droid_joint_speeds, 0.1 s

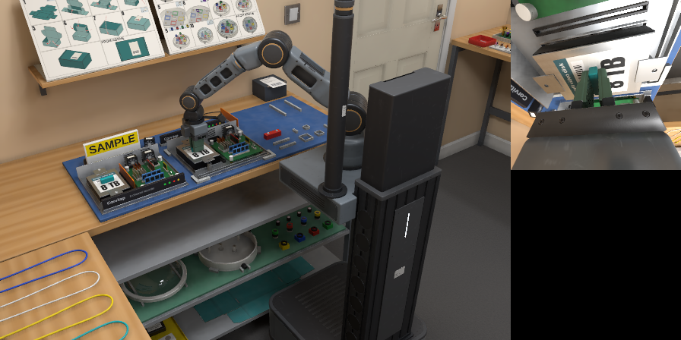R joints -44 44 85 -1 52 136, 438 369 931, 0 -1 -100, -100 1 0, 12. Torso joints 536. Base. Camera -1029 1065 1810, 72 -46 -52, -55 -83 -2

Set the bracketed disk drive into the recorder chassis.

[0.01, 0.03, 0.02, 0.00, -0.05, -0.01, 1.00, 0.000, 0.000, 0.000, 0.00]
